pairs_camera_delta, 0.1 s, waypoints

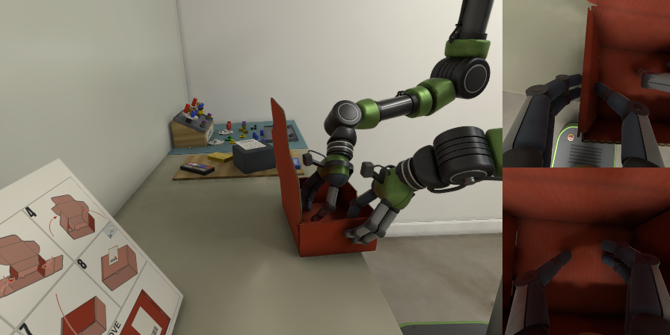R 144 105 763, -42 87 26, -23 -39 89, 44, tips 0 -31 145, 12 30 146, -12 30 146. L 200 126 625, -60 76 25, -7 -36 93, 14, tips 0 19 145, 12 -13 144, -12 -12 146. Base. Camera 399, -6 -93 -35

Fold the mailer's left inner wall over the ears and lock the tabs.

R: position x=+2 y=+9 z=+5 rotation rx=-1.1 ry=+0.1 rz=-0.7 grip=+3 thumb thumb_x=+0 thumb_y=+1 thumb_z=+0 index index_x=+0 index_y=+0 index_z=+1 middle middle_x=+0 middle_y=+6 middle_z=+3 | L: position x=+1 y=+3 z=+0 rotation rx=+4.6 ry=+0.0 rz=-0.2 grip=-14 thumb thumb_x=+0 thumb_y=-28 thumb_z=-15 index index_x=+0 index_y=+16 index_z=-7 middle middle_x=+0 middle_y=+24 middle_z=-12 | base forward=+0 left=+1 turn_left=+0.0
